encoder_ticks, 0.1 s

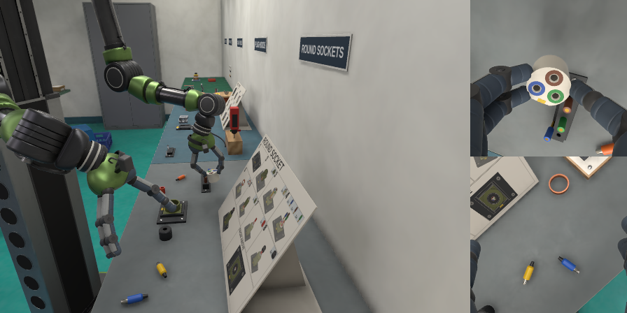R joints 26 -13 105 51 -72 62, 490 -308 200, 55 -12 -83, -30 -95 -6, 126, tips 0 -75 146, 12 74 147, -12 74 147. L joints -7 3 80 13 -104 32, 466 171 99, 24 12 -96, -88 -40 -27, 32, tips 0 27 144, 12 -23 146, -12 -23 146. Torso joints 841. Base. Camera 777 -728 531, -23 90 -37, 97 24 0
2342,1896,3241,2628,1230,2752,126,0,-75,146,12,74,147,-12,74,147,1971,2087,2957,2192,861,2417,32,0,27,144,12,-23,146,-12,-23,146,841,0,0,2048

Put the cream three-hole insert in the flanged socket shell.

2342,1897,3241,2628,1230,2751,126,0,-75,146,12,74,147,-12,74,147,1945,2070,2983,2250,904,2588,17,0,7,138,12,-7,141,-12,-7,141,841,0,0,2048
